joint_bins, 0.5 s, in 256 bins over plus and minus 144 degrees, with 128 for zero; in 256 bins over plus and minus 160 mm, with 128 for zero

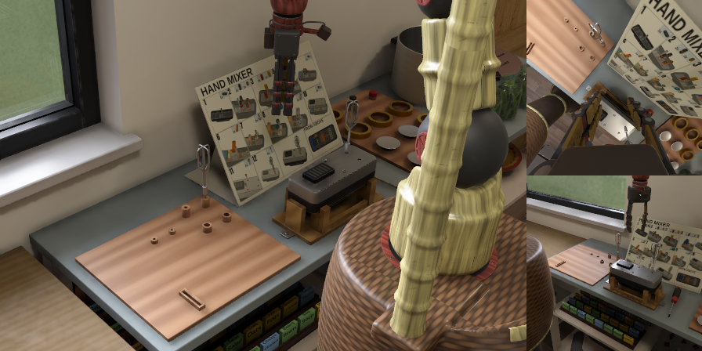R joints 26 21 31 83 0 45 -67, 579 -265 279, 0 0 -100, 65 -76 0, 53. Torso joints 377. Base. Camera -334 888 1038, 53 -64 -55, -75 -66 5

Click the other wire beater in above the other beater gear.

122 131 127 125 128 128 151 102 128 128 128 128
